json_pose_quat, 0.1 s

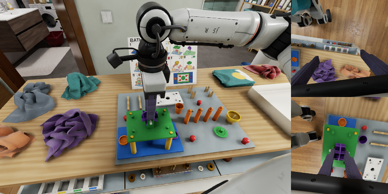R 394 -161 197, 0 0 -100, 95 -30 0, 29. L 330 329 354, 0 0 -100, 0 100 0, 128. Base. Head -24 43. Camera 146 -34 521, 67 -30 -68, -41 -91 0
{"right": {"position": [0.394, -0.161, 0.197], "rotation": [0.001, 0.807, 0.591, 0.000], "gripper": 0.029}, "left": {"position": [0.330, 0.329, 0.354], "rotation": [0.000, 0.000, 1.000, 0.000], "gripper": 0.128}, "base": [0.000, 0.000, 0.000], "head": [-0.421, 0.750]}

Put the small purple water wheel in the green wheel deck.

{"right": {"rotation": [0.000, 0.807, 0.591, 0.000], "gripper": 0.042}, "head": [-0.424, 0.750]}
